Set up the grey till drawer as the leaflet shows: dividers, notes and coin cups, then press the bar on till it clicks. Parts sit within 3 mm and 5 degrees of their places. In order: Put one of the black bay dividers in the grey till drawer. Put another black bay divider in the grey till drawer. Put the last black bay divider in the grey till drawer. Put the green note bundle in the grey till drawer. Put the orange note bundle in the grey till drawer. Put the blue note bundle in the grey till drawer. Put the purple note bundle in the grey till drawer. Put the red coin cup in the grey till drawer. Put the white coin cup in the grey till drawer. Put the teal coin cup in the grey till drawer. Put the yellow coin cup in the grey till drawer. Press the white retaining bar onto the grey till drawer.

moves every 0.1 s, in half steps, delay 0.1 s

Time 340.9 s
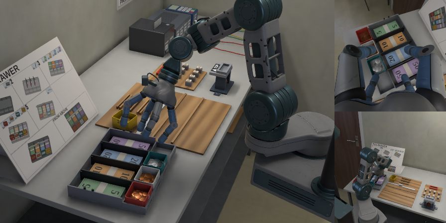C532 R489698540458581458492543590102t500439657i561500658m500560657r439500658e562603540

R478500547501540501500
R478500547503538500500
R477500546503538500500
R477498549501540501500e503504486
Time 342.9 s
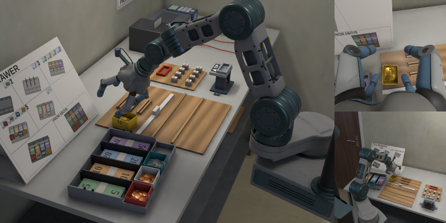C532 R467701588450581530586542530102t500439657i561500658m500560657r439500658e551608537

R500500500
hold
R500518500501500499500
R503538500
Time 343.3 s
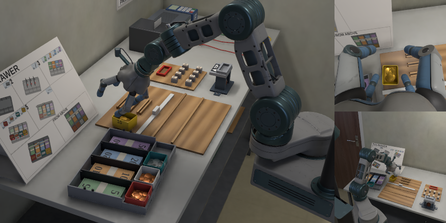C532 R467702588450581531586541531102t500439657i561500658m500560657r439500658e551609537

R501548499
R503544500
R503528500
hold
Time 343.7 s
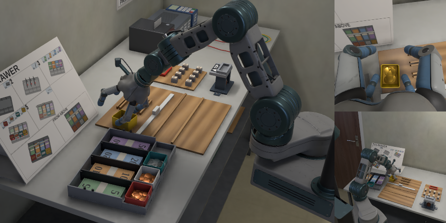C532 R468711588450581531586541531102t500439657i561500658m500560657r439500658e547611539

hold
R500500500t500504500i497500500m500496500r503500500
Rt500512500i488500500m500487500r512500500
Rt500512500
Rt500502500i497500500m500497500r503500500
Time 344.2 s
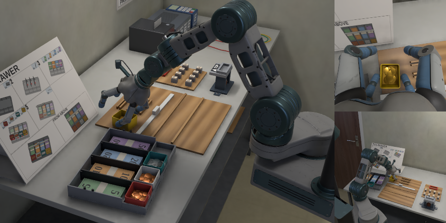C532 R468711588450581531586541531087t500447657i555500658m500553657r446500658e547612539

Rt500508498i486500497m500485497r515500497
Rt500519495i471500491m500469491r532500491
Rt500529491i457500483m500454482r546500482
Rt500495502i508500502m500498501r504500500
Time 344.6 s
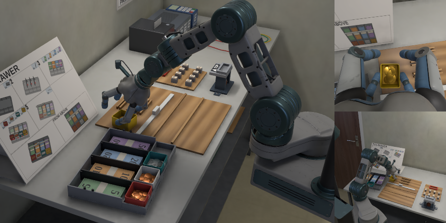C532 R468711588450581531586541531067t500463654i533500653m500549657r449500657e547612539

Ri522500507
Rm500498501r505500500
Rm500496500r507500500
Rm500495499r508500499
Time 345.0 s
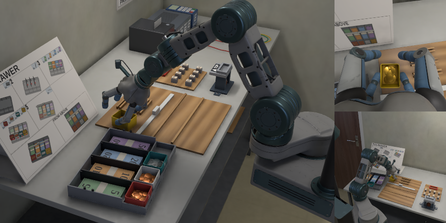C532 R467711588450581531586541531079t500453657i545500657m500551658r448500658e547612539

Rm500494499r509500499
Rm500493499r510500499
Rm500493499
R500498500m500492499r511500498
R500486500r512500498
R500470500m500491499
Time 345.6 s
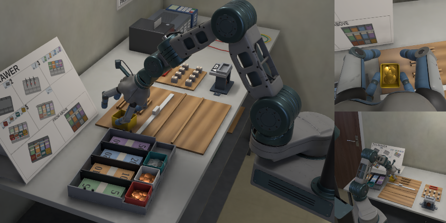C532 R468710588450581531586541531079t500453657i547500657m500551658r449500658e547611539

R503448497500496500500m500490498r513500497
R506432495500492500500m500489498r513500497
R515440486500482503500m500488498r514500497
R524460476500470503500t500497500i503500500m500490498r511500498
